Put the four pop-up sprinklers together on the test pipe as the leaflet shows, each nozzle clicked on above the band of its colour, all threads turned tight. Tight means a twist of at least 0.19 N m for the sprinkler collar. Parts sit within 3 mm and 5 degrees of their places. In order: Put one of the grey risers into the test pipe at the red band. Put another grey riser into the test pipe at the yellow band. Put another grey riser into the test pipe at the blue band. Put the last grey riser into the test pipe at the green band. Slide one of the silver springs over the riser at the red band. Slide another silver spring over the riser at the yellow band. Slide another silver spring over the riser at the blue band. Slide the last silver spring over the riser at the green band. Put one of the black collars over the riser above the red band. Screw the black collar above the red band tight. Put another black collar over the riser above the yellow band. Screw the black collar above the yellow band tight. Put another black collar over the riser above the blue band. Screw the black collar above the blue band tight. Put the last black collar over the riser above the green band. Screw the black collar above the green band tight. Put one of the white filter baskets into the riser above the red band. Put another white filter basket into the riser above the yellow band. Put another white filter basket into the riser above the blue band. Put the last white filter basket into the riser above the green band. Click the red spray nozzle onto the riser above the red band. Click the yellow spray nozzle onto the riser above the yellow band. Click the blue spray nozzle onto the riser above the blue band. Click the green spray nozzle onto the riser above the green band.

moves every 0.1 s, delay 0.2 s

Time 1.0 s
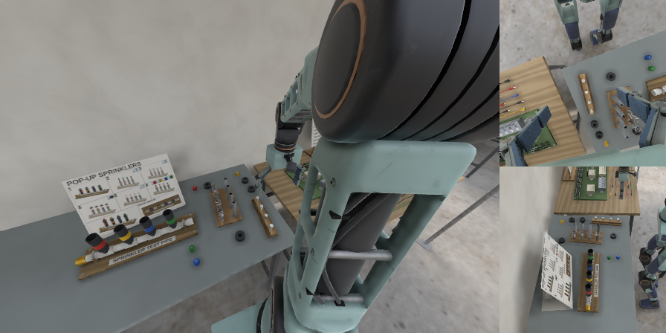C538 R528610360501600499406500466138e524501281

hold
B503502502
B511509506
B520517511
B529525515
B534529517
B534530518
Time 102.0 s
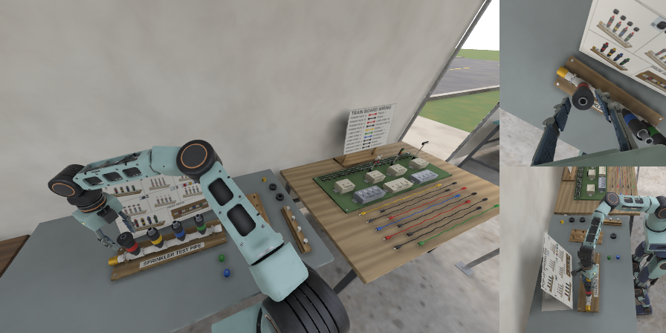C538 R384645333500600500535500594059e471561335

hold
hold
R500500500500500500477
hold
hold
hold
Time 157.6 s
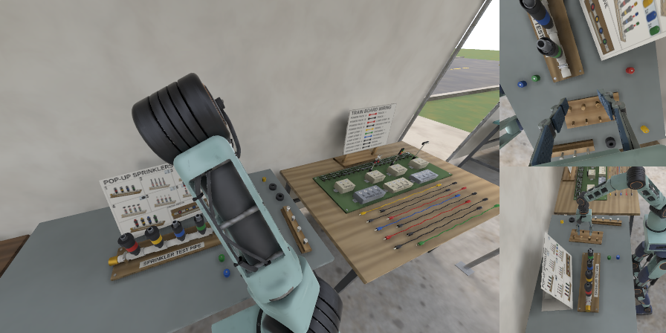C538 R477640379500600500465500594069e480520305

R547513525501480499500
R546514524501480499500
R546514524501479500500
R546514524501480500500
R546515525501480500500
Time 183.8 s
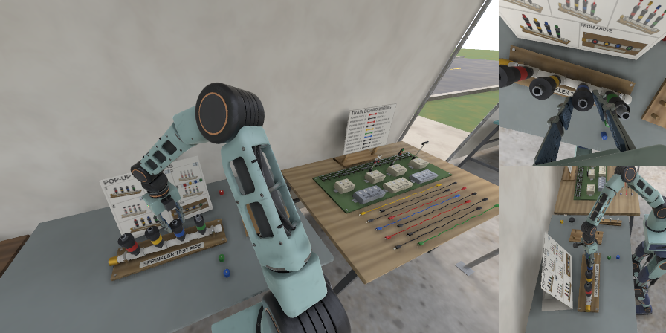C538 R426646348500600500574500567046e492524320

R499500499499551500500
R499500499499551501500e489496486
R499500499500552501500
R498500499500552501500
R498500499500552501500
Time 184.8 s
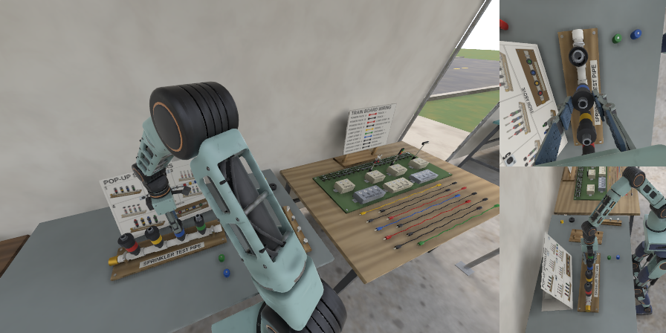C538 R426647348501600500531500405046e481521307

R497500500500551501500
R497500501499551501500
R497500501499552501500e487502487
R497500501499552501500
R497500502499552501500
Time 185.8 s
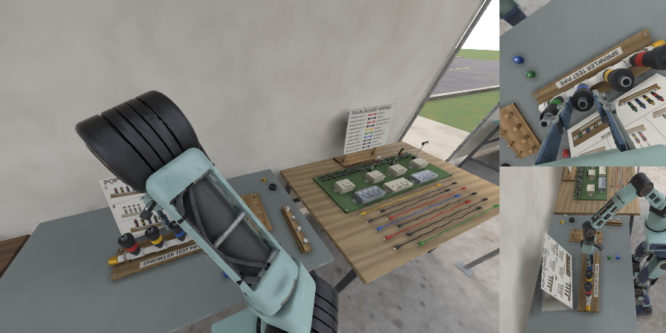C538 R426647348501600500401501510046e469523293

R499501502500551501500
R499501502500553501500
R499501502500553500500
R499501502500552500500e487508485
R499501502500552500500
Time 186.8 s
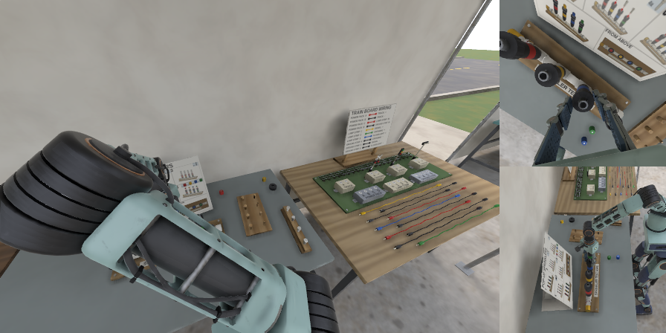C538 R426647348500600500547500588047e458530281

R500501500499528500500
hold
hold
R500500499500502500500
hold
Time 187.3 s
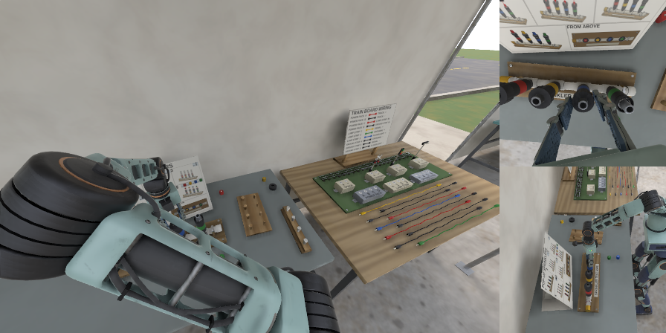C538 R426647349500600500577500564047e455532278

hold
R500500499500501500522
hold
hold
hold
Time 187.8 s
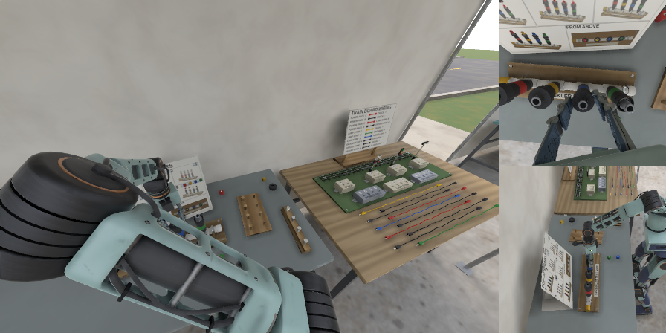C538 R426647348500600500577500563057e455532278

hold
hold
R500497500
R500490500
R501478501500499500500e505493495
R502465502499498500500
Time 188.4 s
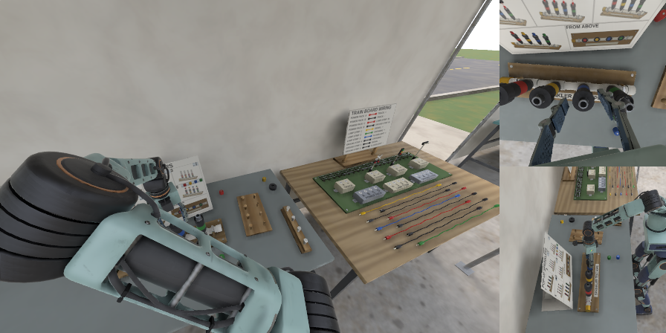C538 R426645348500600500578500563069e456531277

R510464507500494500500
R523474517500487500500
R533490526500481500500
R538504530500477500500
R540510531500475500500
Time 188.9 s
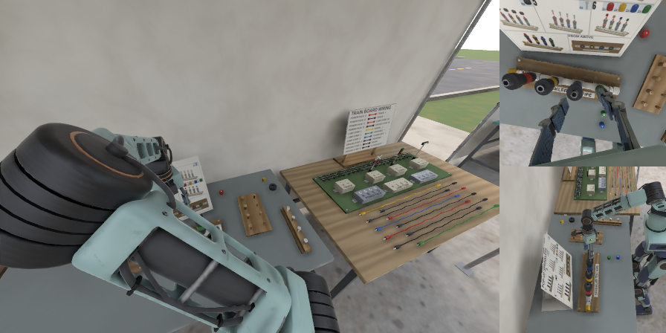C538 R435631355500600500565500576069e463524280

R541512532501475499500
R540512532501475500500
R540511532501475500500
R541511533501475500500
R541512532501475500500
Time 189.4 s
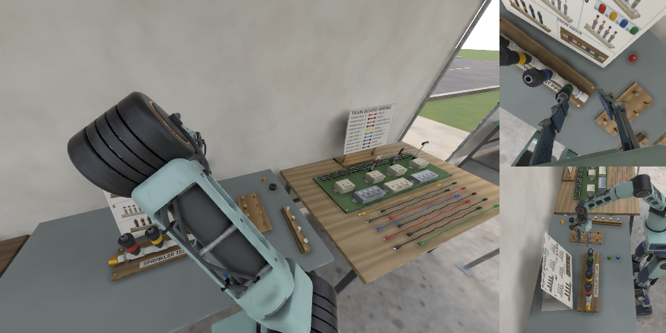C538 R457637373500600500522500598069e471523297

R540512531501476500500
R541511532501475500500
R541511532501475500500
R541512532501475500500
R540512532501475499500
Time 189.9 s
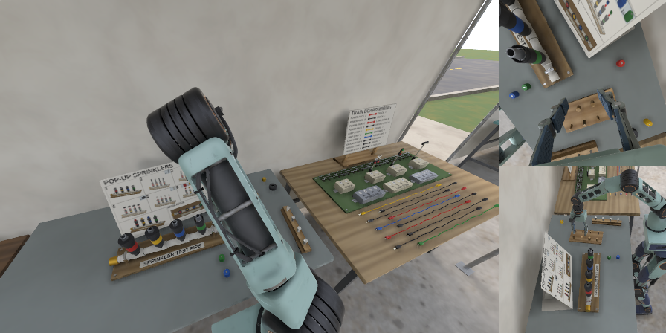C538 R480644390500600499475500597069e480527315

R539511532501476500500e518514528
R540511531501476500500
R541512532501475500500
R541512532502475500500
R540512531502476500500
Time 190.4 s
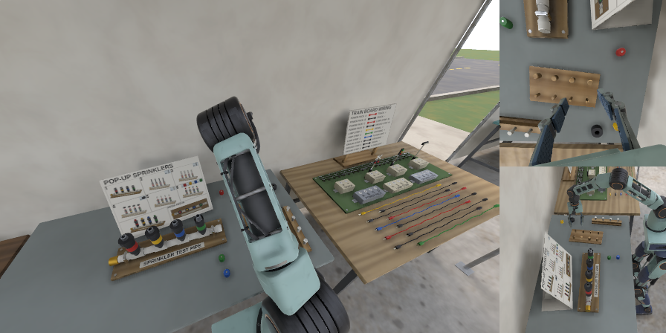C538 R502651408500600499433501574069e492536333

R541511532501475500500
R540511532501475500500
R540512532501476499500
R540512532501476499500
R537518529501478500500
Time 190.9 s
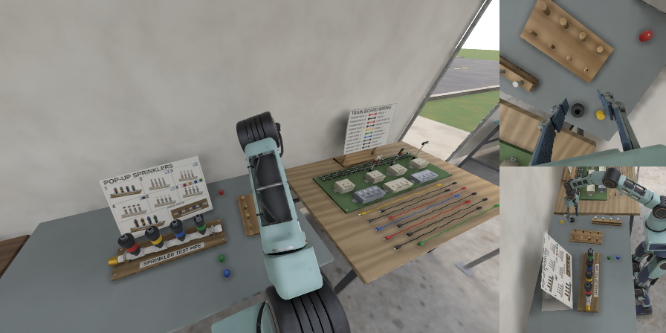C538 R524657425500600499407500536069e509549347

R529527522502483500500
R518530514502489500500
R506525507501495500500
R501517502
R500510501
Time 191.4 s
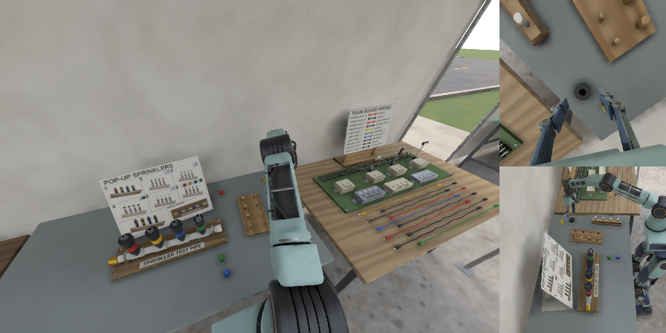C538 R538670435500600499400500508069e521567355

R500504500
hold
R499500500
hold
hold
hold
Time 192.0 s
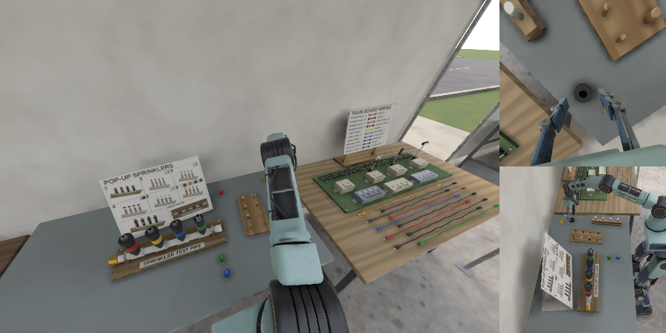C538 R538673435500600500400500509069e521568355

R500504499
R499509498
R499514498
R499516499
R500514499
R500508500
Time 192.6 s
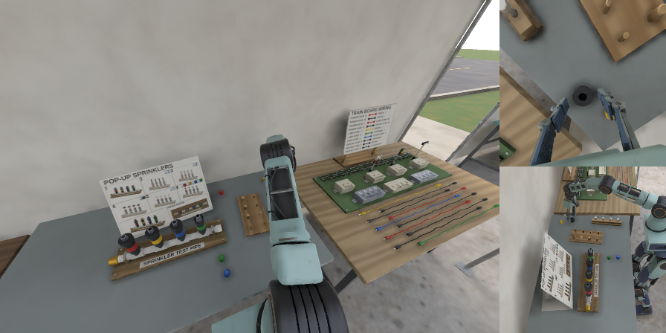C538 R537678434500600500400500509069e521571356

R500504500
hold
hold
R500499500500500500467
hold
R500500500
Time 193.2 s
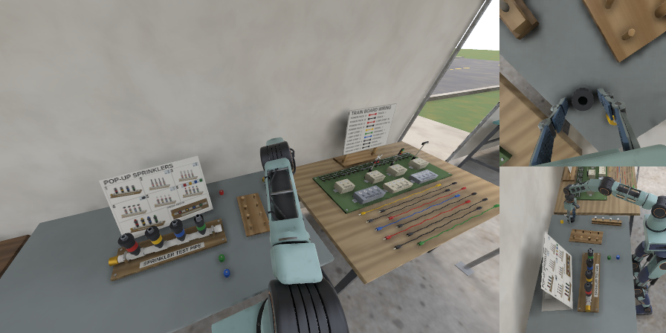C538 R537681434500600500400500509069e521572356

hold
hold
hold
hold
hold
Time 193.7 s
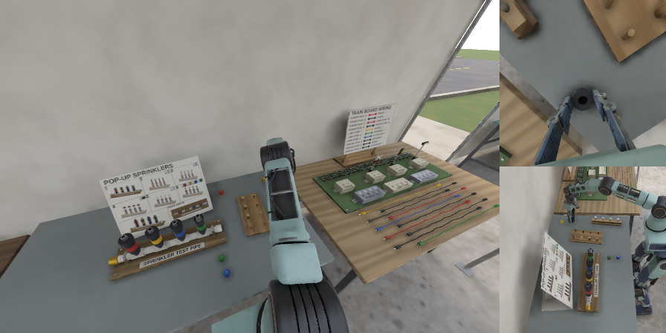C538 R537680434500600500400500509047e521572356

R500493500
R499484500500499500500
R497470497500496500500
R493461493500491500500
R484458486500480500500
R475462478499469499500e485457481
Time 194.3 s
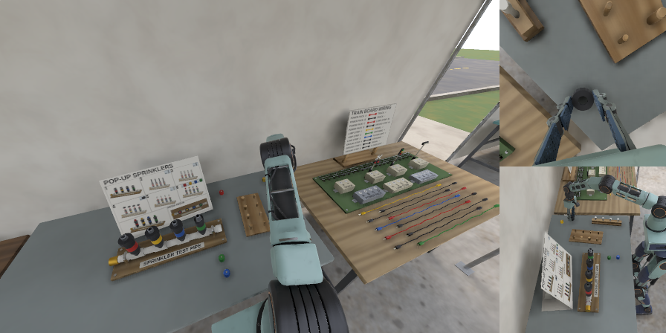C538 R536671433500600500400500504047e520562353

R469473473499461499500e484460479
R465481469499456500500
R463486467499453500500
R463488467500453499500
R462489467500452499500
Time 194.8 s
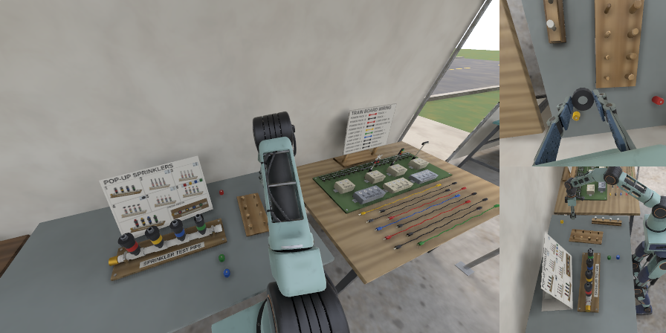C538 R521655420500600501420500441047e513540342

R463489468499453500500
R463489467499452500500
R464489467499452500500
R464489467499453500500
R464489468500454500500
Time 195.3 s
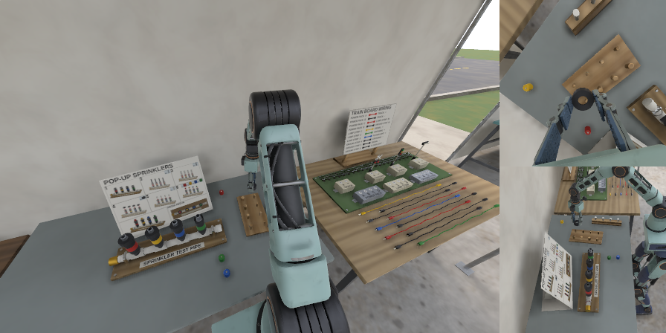C538 R502649404500600501489501401047e512528332

R463489468500452500500
R463488467500452500500
R464489468499454500500e496489485
R463489468499453500500
R463489467499452500500
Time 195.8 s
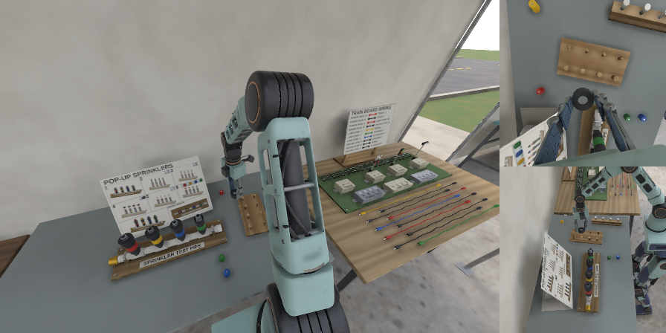C538 R480642385500600501578501437047e511518320

R464489468500453500500
R464489468500453500500
R464489468500454500500
R466490469500456500500
R469492473500460500500
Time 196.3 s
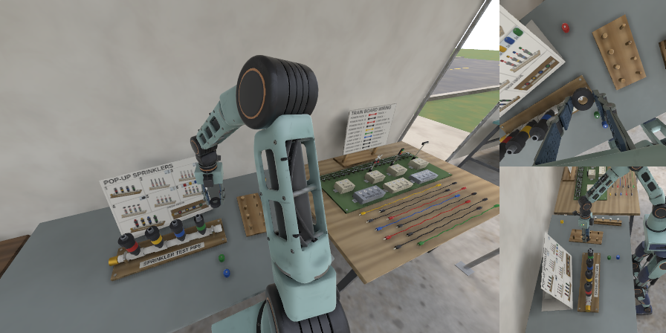C538 R460636367500600501597500523047e509514314

R478499481499472500500
R487507489499483500500
R494508495499492501500e501505508
R498506498e504504507
Re503502504
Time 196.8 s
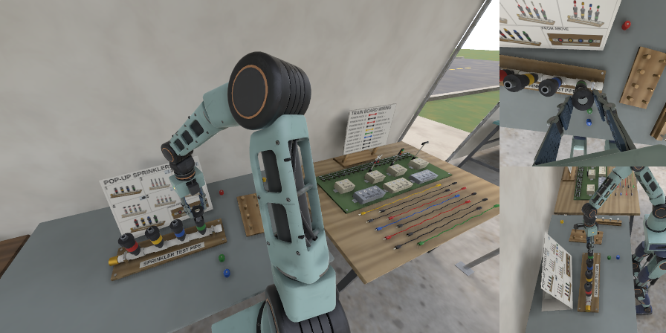C538 R447636356500600500570500572047e508515315

R501501500500500500500
hold
R500500500
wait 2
R500503500
R500507500
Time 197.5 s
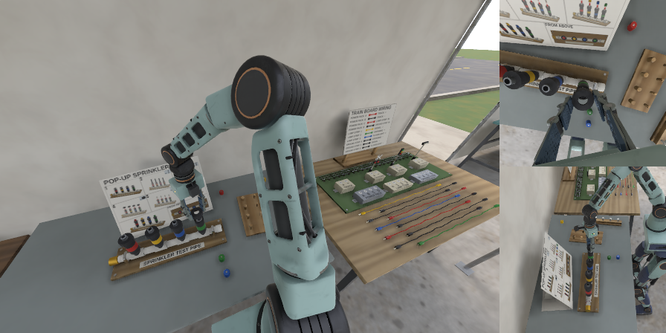C538 R447636356500600500570500572047e508516316

R500511500
R500513500
R500512500
R500509500
R499507500
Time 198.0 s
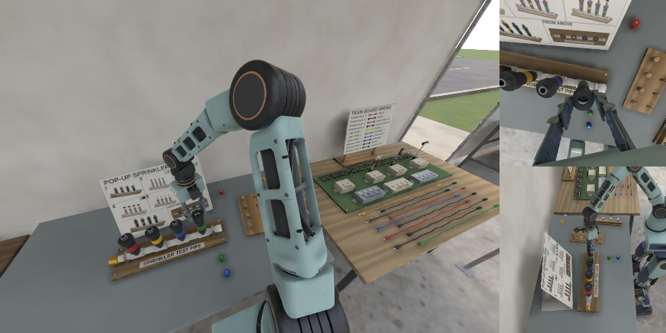C538 R447642356500600500570500572047e507518319

R500505500
R500503500
hold
R500501499500500500500
hold
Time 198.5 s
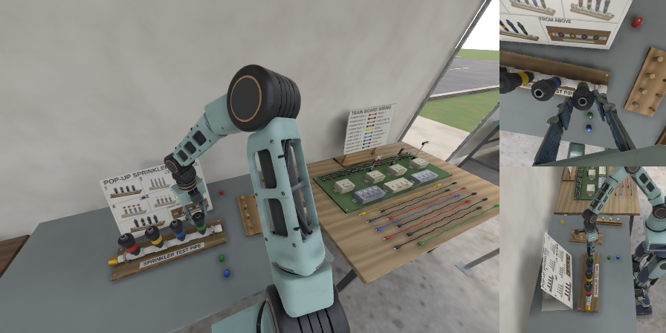C538 R447644356500600500570500572047e506519320

R500501500500504500500
R499502500500523500500
R499502500500543500500
R499502500500552500500
R499502500500555500500
R499502500500554501500
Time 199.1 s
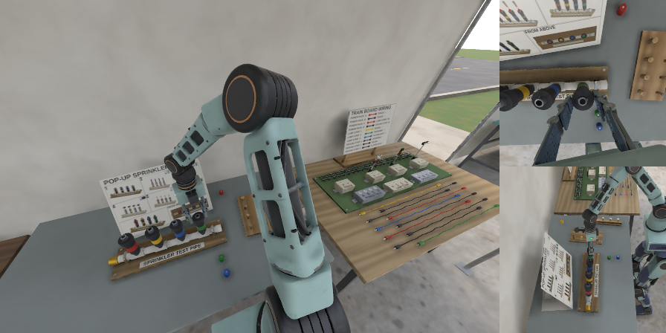C538 R447644356500600500594500535047e502518317

R499501500500554501500
R499501500499554501500
R499501500499555501500
R499501500500554500500
R498501500500554500500
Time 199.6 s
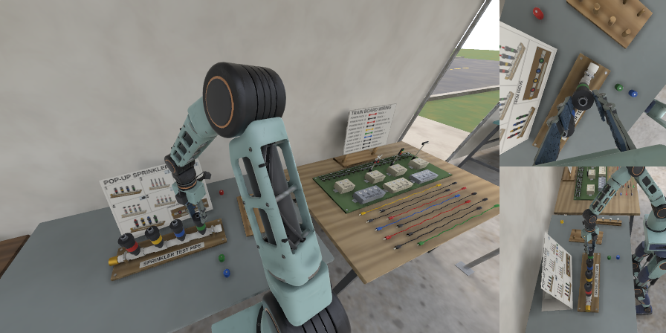C538 R447644356500600500579500438047e497516312

R498501500500555501500
R498501500500554501500
R498501500499554500500
R498502500499554500500
R498502500499553501500e487501489
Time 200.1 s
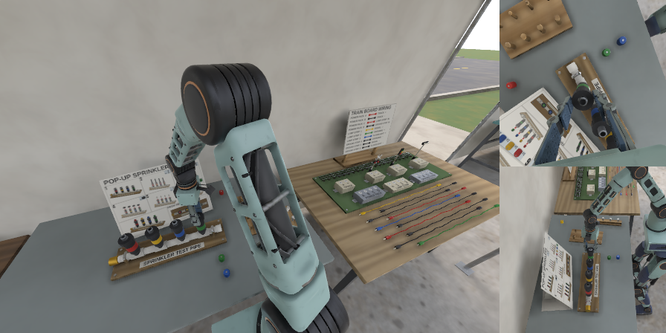C538 R447645356500600500498500400047e492515307

R498502500499554501500
R498502500499555501500
R498502500499554501500
R498502500499553501500
R498502500499553501500
